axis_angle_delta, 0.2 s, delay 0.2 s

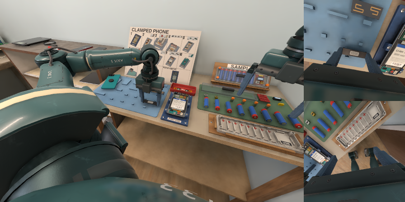R 479 38 175, 0 0 -100, 0 -100 0, 110. L 360 378 30, 1 0 -100, 47 -88 1, 68. Base. Head 48 40. Camera 86 63 380, 51 57 -64, 74 -67 0

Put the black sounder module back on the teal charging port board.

right position: 0.0 0.0 0.0
left position: 1.5 -5.9 3.5; rotation: -0.02 0.36 -0.93 0.1; gripper: 5.8
base: 0.0 0.0 0.0
